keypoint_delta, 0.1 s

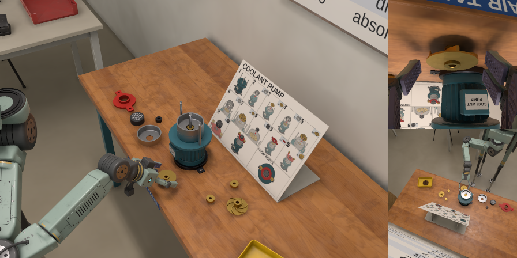R -97 1026 873, 52 71 48, -67 0 74, 84. Base. Camera 1809, 0 68 73, 100 0 0

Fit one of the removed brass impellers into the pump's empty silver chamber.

R501504501
